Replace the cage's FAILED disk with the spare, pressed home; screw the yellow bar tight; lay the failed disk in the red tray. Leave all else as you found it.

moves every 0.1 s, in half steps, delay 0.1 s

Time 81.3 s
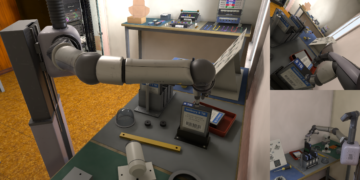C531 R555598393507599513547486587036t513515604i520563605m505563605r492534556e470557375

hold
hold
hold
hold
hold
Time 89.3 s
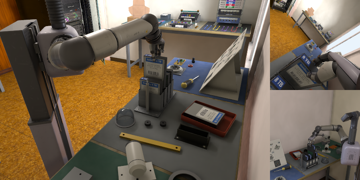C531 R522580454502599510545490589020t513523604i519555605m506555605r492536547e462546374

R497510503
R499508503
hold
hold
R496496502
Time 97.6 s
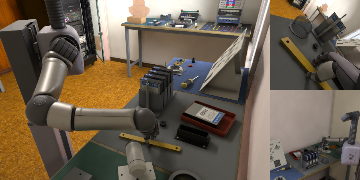C531 R511638388500600500534500594019t513522606i520553606m505553606r492534555e433584365

Rt501514496i499495498m500495497r500500497
Rt501515495i499494498m500494497
Rt501515496
Ri499493498r500500498
R499496503t501514496r500500498
R499484503r500500498
R498466501
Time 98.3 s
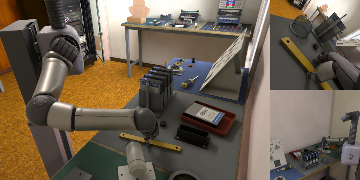C531 R511639388500600500534500594017t513523605i520553605m506553605r492534551e433584365

R497436499r500500498
R496406502
R498378510
R498362525500498500500r500501498
R503362553500482500500
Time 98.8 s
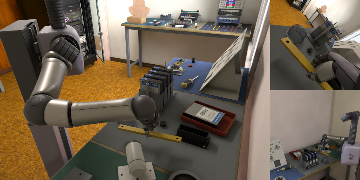C531 R511625388500600500534500594017t513523605i520553605m506553605r492534549e432583364

R511370580498464501500
R518388606498446501500
R523404623500438500500r500501499
R526424635501434502500
R529436642501434502500
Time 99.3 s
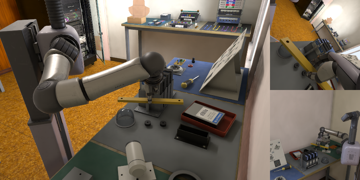C531 R513598404500600499508501600017t513523605i520553605m506553605r492535547e445570364

R530448649500432500500
R529456653502430499500
R528468656502426499500
R528480654500420500500
R524498645500412500500
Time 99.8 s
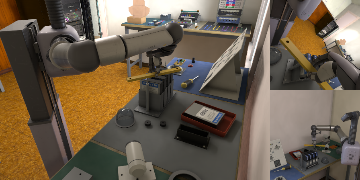C531 R520587435500600499458500591017t513523605i520553605m506553605r492536547e469546378

R521514628502408499500
R514526592502422499500
R507530556502442499500
R500522524500468500500
hold
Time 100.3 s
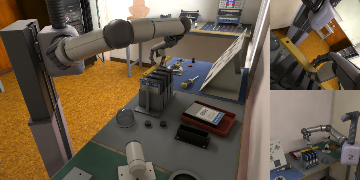C531 R524590459500600500415500552017t513523605i520553605m506553605r492536547e488541405

hold
hold
hold
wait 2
R496496500
hold
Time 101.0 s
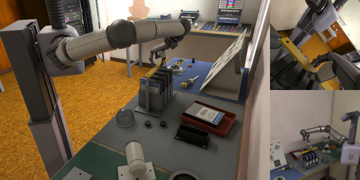C531 R524592460500600499412500547017t513523605i520553605m506553605r492536547e490542407

hold
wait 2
R498500501
R496504502502502499500
R497508503
R497512503
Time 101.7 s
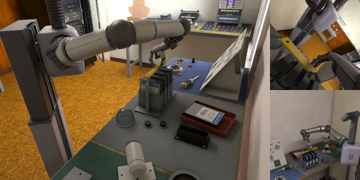C531 R524592460500600500412500547017t513523605i520553605m506553605r492536547e489542406

R496512502
R496512502
R498512501
R498512501
R498512501
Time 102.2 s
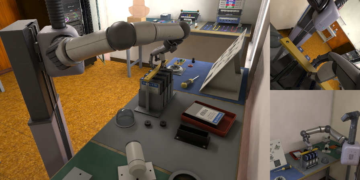C531 R524595460500600500412500547017t513523605i520553605m506553605r492536547e490543406

R496512502
R497510503
R496510502
R498510501
R498512501
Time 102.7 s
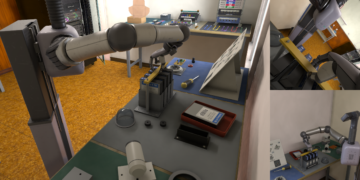C531 R524598460500600500412500547017t513523605i520553605m506553605r492536547e490544406

R499510503
hold
hold
Rt502514496m499493497
hold
hold
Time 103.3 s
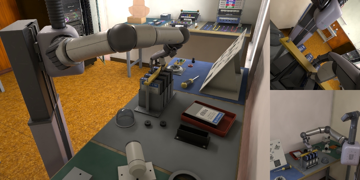C531 R524600460500600500412500547017t513523605i520553605m506553605r492536547e490545406

Rt501507498i499497499m500497499
Rt499500500i500499500m501500500
Rt500499500i500502500m500502500
Rt500498500i500503500m500503500
Rt500497500i500504500m500504500
Rt500492500i500509500m500508500r500499502
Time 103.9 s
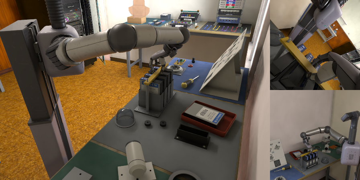C531 R524600460500600500412500547022t513521605i520555605m505556605r492536547e490545406

Rt500492500i500512500m500509500r500498505
Ri500512500r500498507
Ri500509500m500504500
Rt500499500i500502500r500500504
R498490501i500498500
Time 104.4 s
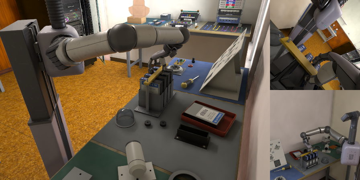C531 R524600460500600500412500547042t512513605i520570605m505565605r492534553e490545406

R498474501i500496500m500501500
R501456487500516500500r500500501e487490480
R506446458500542500500e471490449
R513454420500564500500e453496418
R519470387500574500500e441504404
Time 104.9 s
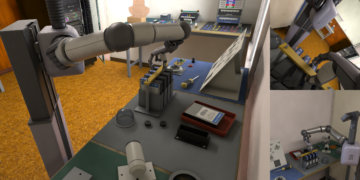C531 R525593456500600500419500559041t512513605i520566605m505566605r492534555e488543403

R519498368500576500500e432518399
R517524364500576500500e427534401
R511552371500576500500
R504578385498572501500
R497604403498570501500
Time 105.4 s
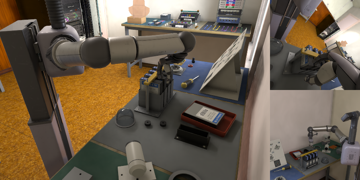C531 R529596429500600501463499593041t512513605i520566605m505566605r492534555e474548382

R492622425498566501500
R490630446500560500500
R490628463499554498500
R491612475499546498500
R494586487499534498500
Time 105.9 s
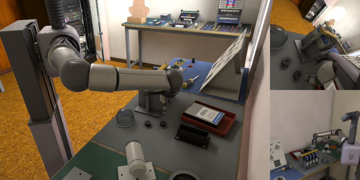C531 R528623414500600500509500600041t512513605i520566605m505566605r492534555e461559370

R496556495500522500500
hold
hold
hold
hold
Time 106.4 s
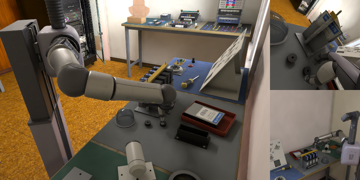C531 R527632413500600500521500598041t512513605i520566605m505566605r492534555e459563369

R500512500
R500526500
R500534500498502501500
R499532503t500504500i500496500m500496500
R501520502t500505500i500495500m500495500
Rt500505500i500495500
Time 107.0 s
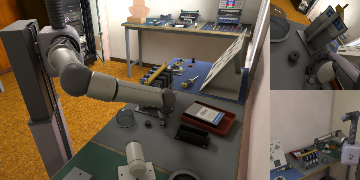C531 R527637413500600500522500598040t512513605i520565605m505565605r492534555e461563370

Rt500505500i500495500m500495500
Rt500505500i500495500m500495500
Rt500505500i500495500m500495500
Rt500505500i500495500m500495500
Rt500503500i500495500m500495500
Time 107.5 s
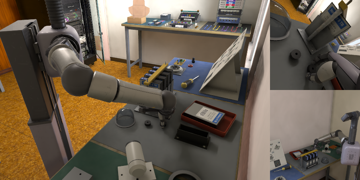C531 R527638413500600500522500598024t513521605i520557605m505557605r492534555e461563370

Rt500502499i500499500m500499500
Rt501508498i499497499m500498499r500500499
Rt501514496i499495498m500497498r500500497
Rt502516496i499493498m499494498
Rm499494498
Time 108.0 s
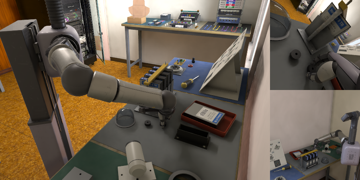C531 R527638413500600500522500598021t513522604i520556605m506556605r492534554e461563370

Ri499492498m500493498r500500498
R499496503r500500498
R499484503500498500500t501514496r500500498
R500466504500496500500
R508442508499486498500r500500498
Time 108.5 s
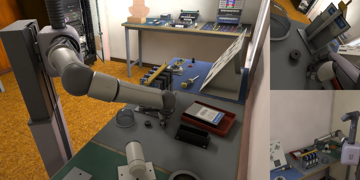C531 R527638413499600500522500598020t513523604i521556605m506555605r492534551e461563370

R516422517499474498500
R532402534500462500500
R545390553500454500500t502514496r500501498
R550388570500450500500e580452563
R548392586500450500500e580454574
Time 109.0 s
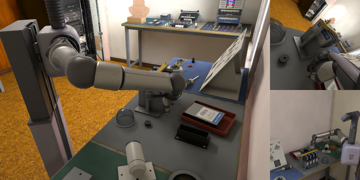C531 R532621417500600500503500600020t512523604i521556605m506555605r492534549e467557374

R539400599500450500500e580458583
R529406607500448500500r500501499e574462590
R518416617500448500500
R508424623500448500500
R498434632500448500500
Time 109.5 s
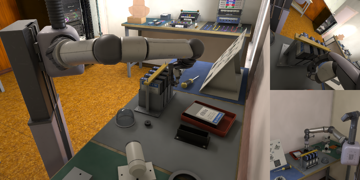C531 R540600437500600500465500594020t512523604i521556605m506555605r492536547e483548391

R491444635500446500500
R486456639500446500500
R482468639500444500500
R481484632500444500500
R482496619500444500500
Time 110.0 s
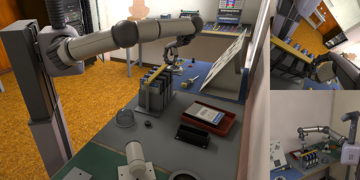C531 R539589466500600500431500573020t512523604i521556605m506555605r492536547e493544416

R485512585502454499500
R489524550502466499500
R494520522502480499500
hold
hold
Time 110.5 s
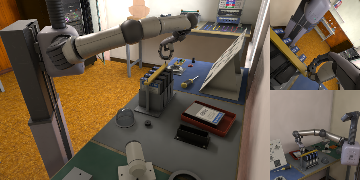C531 R537591483500600500412500547020t512523604i521556605m506555605r492536547e496548436

hold
R496500502
R496504502498500501500
R498508501
R499510503
R499512503
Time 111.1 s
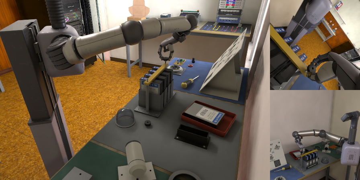C531 R537592483500600500411500546020t512523604i521556605m506555605r492536547e497549437

R496512502
R496512502
R498512501
R498510501
R498508501
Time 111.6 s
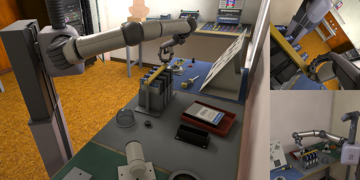C531 R537595483500600500411500546020t512523604i521556605m506555605r492536547e497550437

hold
hold
R498500501500532500500
R497500499498568501500
R497500499500604500500e484464383
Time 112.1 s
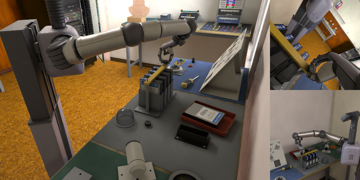C531 R537596483500600500413500549020t512523604i521556605m506555605r492536547e497550436

R497500499500626500500
R497500499500636500500t504514497i498492498m499493497
R496500500500642500500
R496500500502642499500
R494500502502640499500t502510497i499493498m500495498
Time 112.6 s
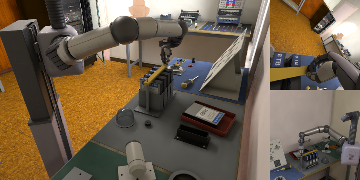C531 R537596483499600498482501598020t513523605i520556605m505555605r492536547e491539413

R494500502502628499500t500504499i500498500m500498500
R496500502502610499500t500499500i500501500m500501500
R499500503502574499500t501499500i500503500m500503500
R501502508t502498500i500504500m500504500
R499502522502510499500t502497500i500505500m500504500
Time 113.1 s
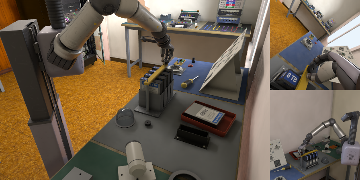C531 R536596484499600500563501577023t511521605i520556605m505556605r492536547e477516420

R497502538500498500500t502492500i500508500m500508500r500499504
R504500549500492500500t503493499r500498505
R516500552500492500500t504495499r500498506
R530498539499490498500r500499505
R541500519499490498500t502503500r500500504
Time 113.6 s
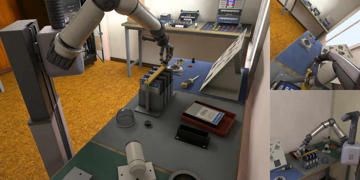C531 R537597490499600500565500576045t512507604i520565605m505565605r492534551e478516426

R540500496499490498500t500506500
R534500477500492500500t496507500
R518502462500490500500t493505500
R500502454500490500500t491500500
R475504458500490500500t490495501
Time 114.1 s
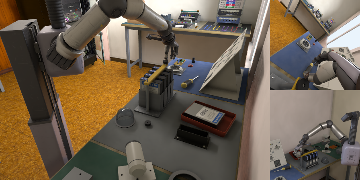C531 R544596491499600500560500580034t520519603i520566605m505565605r492534555e483522424

R457504471500490500500t492490501
R450502495500490500500t497487502
R453500518500490500500t501488501
R466500537500490500500t506491501
R483500547500490500500t509496501
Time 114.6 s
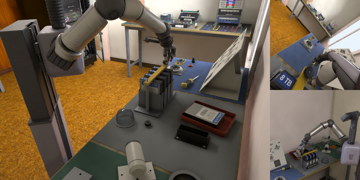C531 R539597486500600500554500584042t503511604i520566605m505565605r492534555e481521418

R506500543500490500500t510502501
R524500535500490500500t508508501
R537500515500490500500t505511501
R540500496500490500500t500513500
R533500475500490500500t496511500
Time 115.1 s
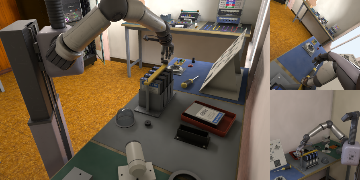C531 R539597494499600500548500588048t519505605i520566605m505565605r492534555e484524422

R520502461500490500500t494506500
R496502456500490500500t492500500
R475504458500490500500t491494500
R458504473500490500500t493489501
R448504492500490500500t497484502e488494472
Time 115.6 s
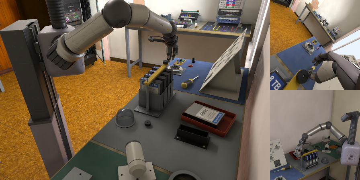C531 R543597488499600500542500591026t512527603i520566605m505565605r492534555e485528416

R450500515500490500500t503484502e494496492
R461500535500490500500t509487502
R483500547500490500500t512495501
R506502548500490500500t511501501
R525500533500490500500t508506500
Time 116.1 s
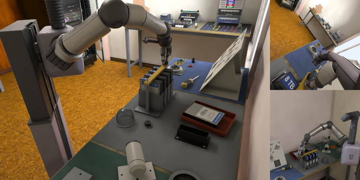C531 R535597490499600500535500594050t509503604i520566605m505565605r492534555e485527415

R535500515500492500500t503510500
R539500494500492500500t499511500
R534500477499490498500t496509500
R518502462500490500500t491505500
R499504452500488500500t489499500
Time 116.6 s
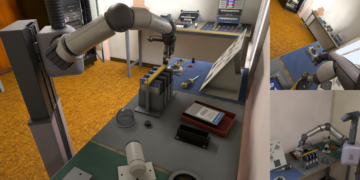C531 R541597494499600500529500596036t523517604i520566605m505565605r492534555e489532418

R477504458500490500500t490493501
R461504465500490500500t492487502
R459502470500492500500t498483502
R466500471t504482502
R477498482t509486502
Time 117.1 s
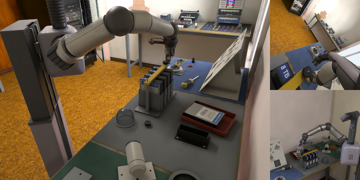C531 R539597486499600500523500597034t503519603i520566605m505565605r492534555e487533411

Rt506495501
R499500498t503503500
Rt502506500
hold
hold
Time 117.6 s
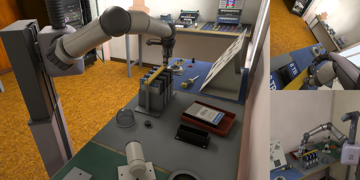C531 R536597483499600500522500598043t512510604i520566605m505565605r492534555e485532408

R499500513
R501500523
R492500532
R481500532
R479498537t500502500
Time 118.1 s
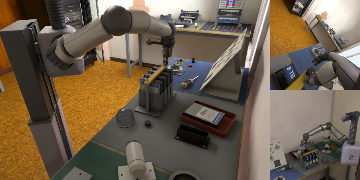C531 R536597486499600500522500598043t512510605i520566605m505565605r492534555e486532410

R488498542t501505500
R506498543t501506500
R522500536t500508499
R535500520t499508499
R540500502t497506499
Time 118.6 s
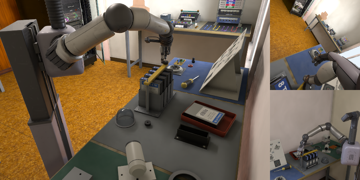C531 R536597494499600500522500598040t516513604i520566605m505565605r492534555e488531416

R537500484t496502500
R527500471t495500500
R511500460t495497500
R493500459t496494500
R474500465t498491501
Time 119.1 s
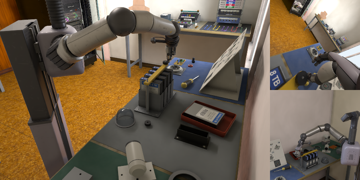C531 R542597490499600500522500598032t511521603i520566605m505565605r492534555e489534416

R463498475t501490501
R464498477t503490501
R471494478t507492501
R483480481t508496501
R493466483t503501501
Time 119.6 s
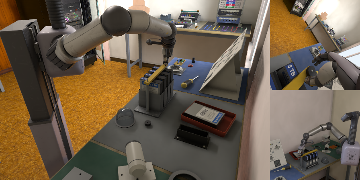C531 R536597484499600500522500598043t511510604i520566605m505565605r492534555e486532410

R493458464500496500500t501503500
R489458435500492500500
R480468398500490500500e461514415
R475480371500490500500
R468492357500490500500
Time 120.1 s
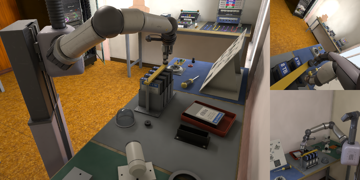C531 R534589471500600500518500598041t513512604i520566605m505565605r492534555e481531400

R467500353498490501500
R466512356498488501500
R467522358498488501500
R468538361498488501500
R468554366498490501500
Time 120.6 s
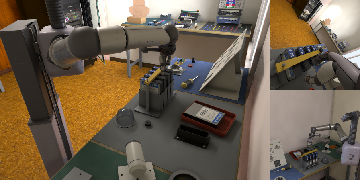C531 R528591440500600501510499599041t513512604i520566605m505565605r492534555e467540379

R465574378498490501500
R458592394498490501500
R450610419498488501500
R444622446500488500500
R444626472498488501500
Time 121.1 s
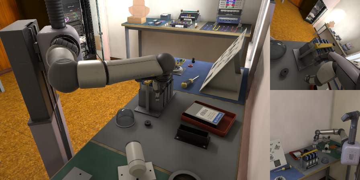C531 R519609416500600500502500600041t513512604i520566605m505565605r492534555e454558367

R450618491498490501500
R466596502
R478570505500496500500
R488538503
R494516502
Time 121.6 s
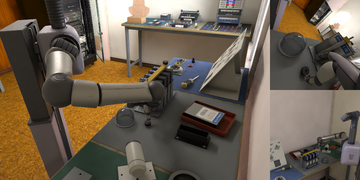C531 R511631414499600500496500600041t513512604i520566605m505565605r492534555e449569365

hold
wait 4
R501498502
hold
hold
R501500502
